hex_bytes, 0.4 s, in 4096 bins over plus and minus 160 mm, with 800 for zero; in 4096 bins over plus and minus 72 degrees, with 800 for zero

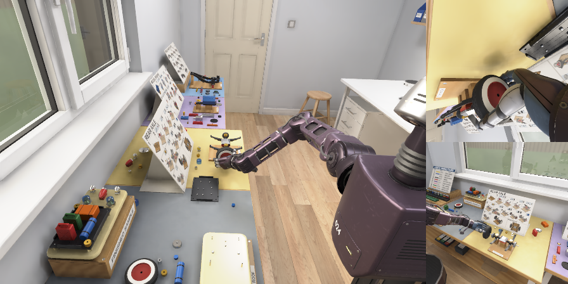R 86 660 1001, 0 3 100, -71 70 -2, 81, tips 13 -8 104, 18 96 100, 3 95 102, -11 90 102, -24 89 85. Base. Camera 734, 2 50 86, 100 -3 0

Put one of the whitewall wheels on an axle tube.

8198048188098007F01137F17F97F380D80B7F8800800800800800800800800800800800800
